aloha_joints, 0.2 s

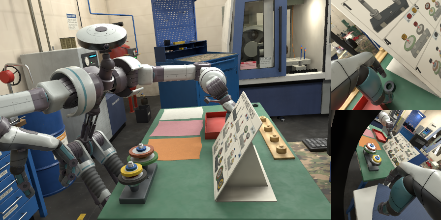R joints -11 94 53 80 127 -92 -74, 583 -656 226, 0 -1 -100, 32 95 -1, 58, tips 21 18 154, 30 97 155, 6 97 155. L joints 111 58 -87 116 52 -67 60, 742 208 38, 0 -1 -100, -100 9 0, 30, tips 22 -23 153, 22 -93 155, 9 -54 93. Torso joints 385. Base. Camera 1184 -946 546, -57 77 -28, 82 57 -11
[1.941, 1.005, -1.514, 2.019, 0.902, -1.162, 1.053, 0.26, 0.022, -0.023, 0.153, 0.022, -0.093, 0.155, 0.009, -0.054, 0.093, -0.195, 1.646, 0.930, 1.400, 2.217, -1.608, -1.287, 0.49, 0.021, 0.018, 0.154, 0.030, 0.097, 0.155, 0.006, 0.097, 0.155, 0.385, 0.000, 0.000, 0.000]

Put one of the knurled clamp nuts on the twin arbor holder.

[1.932, 1.006, -1.516, 2.020, 0.892, -1.156, 1.057, 0.25, 0.022, -0.023, 0.153, 0.022, -0.093, 0.155, 0.009, -0.054, 0.094, -0.195, 1.646, 0.930, 1.400, 2.217, -1.608, -1.287, 0.49, 0.022, 0.018, 0.154, 0.030, 0.097, 0.155, 0.006, 0.097, 0.155, 0.385, 0.000, 0.000, 0.000]
